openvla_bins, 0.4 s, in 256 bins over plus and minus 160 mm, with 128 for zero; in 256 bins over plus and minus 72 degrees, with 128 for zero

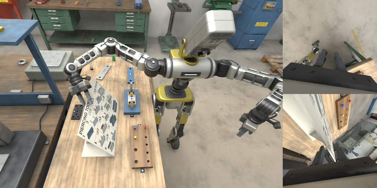R -300 54 841, 39 91 15, 89 -33 -30, 35. L 518 198 783, -5 69 73, -67 52 -53, 29. Base. Camera 921, 5 -68 -73

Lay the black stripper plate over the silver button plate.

113 108 106 128 128 128 80 128 128 128 128 128 128 66 128 128 128
